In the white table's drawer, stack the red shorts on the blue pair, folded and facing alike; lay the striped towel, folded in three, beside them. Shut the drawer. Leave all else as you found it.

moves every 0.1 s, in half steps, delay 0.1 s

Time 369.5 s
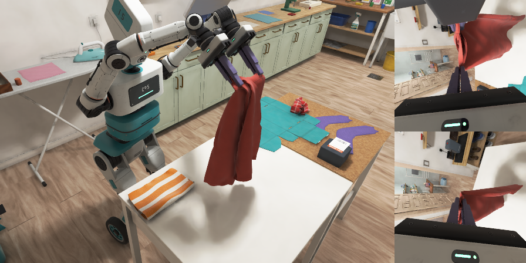C536 R539607465559561448452579538009e429592493 L561605488552561440452578539004e508600591

hold
hold
hold
hold
hold
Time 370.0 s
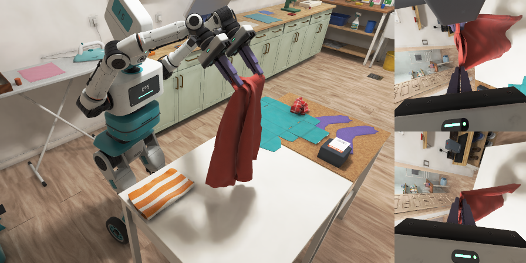C536 R539607465559561448452579538009e429592493 L561605488552561440452578539004e508600591

hold
hold
hold
hold
hold
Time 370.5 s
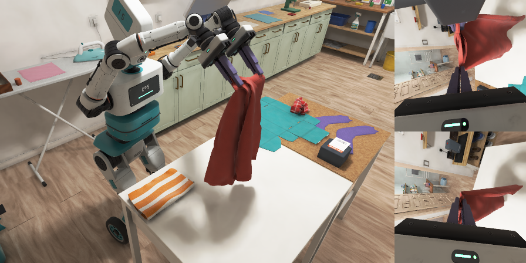C536 R539607465559561448452579538009e429592493 L561605488552561440452578539004e508600591

hold
hold
hold
hold
hold
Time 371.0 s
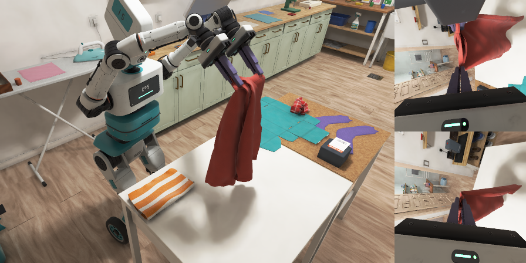C536 R539607465559561448452579538009e429592493 L561605488552561440452578539004e508600591

hold
hold
hold
hold
hold
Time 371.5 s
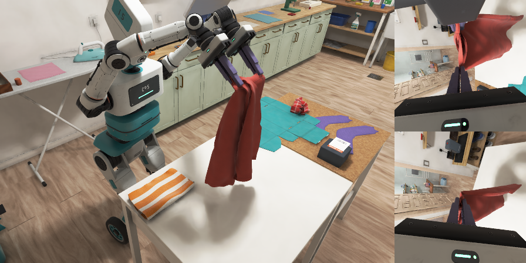C536 R539607465559561448452579538009e429592493 L561605488552561440452578539004e508600591

hold
hold
hold
hold
hold
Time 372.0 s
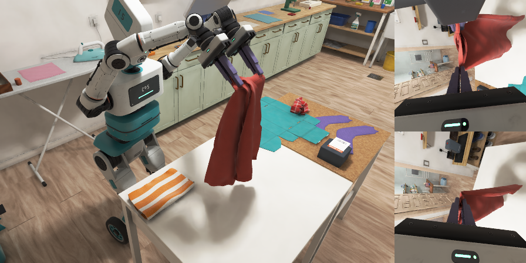C536 R539607465559561448452579538009e429592493 L561605488552561440452578539004e508600591

hold
hold
hold
B500500501
B500500511
